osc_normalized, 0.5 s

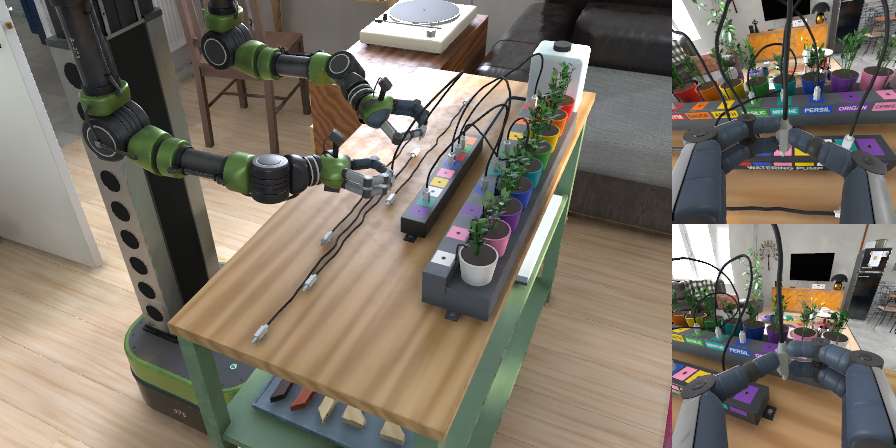R 615 -62 966, 95 28 -8, 29 -95 12, 7, tips 0 -12 129, 12 12 131, -12 12 130. L 592 159 949, 95 9 -31, 3 -98 -20, 7, tips 0 12 129, 12 -12 130, -12 -12 130. Base. Camera 1025 -982 1627, -41 68 -61, 88 47 -6

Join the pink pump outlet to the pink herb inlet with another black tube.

[0.408, -0.030, -0.192, 0.085, -0.014, -0.198, 1.00, 0.000, 0.000, 0.000, 0.000, 0.000, 0.000, 0.000, 0.000, 0.000, 0.160, 0.001, -0.209, -0.111, -0.203, 0.123, 1.00, 0.000, 0.000, 0.000, 0.000, 0.000, 0.000, 0.000, 0.000, 0.000, 0.000, 0.000, 0.000]
